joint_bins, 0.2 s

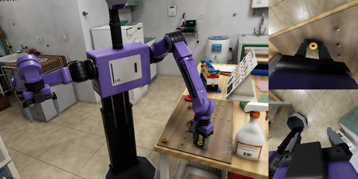R joints 114 118 96 132 -5 -163 90, 259 -460 270, 0 0 -100, 0 -100 0, 94. L joints 121 -13 2 82 19 -44 113, 555 148 22, 0 0 -100, -100 -8 0, 40. Torso joints 803. Base. Camera 1044 -433 661, -81 42 -42, 49 87 -9

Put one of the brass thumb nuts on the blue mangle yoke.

128 128 128 128 128 128 128 255 128 128 128 128 128 128 128 43 128 128 128 128
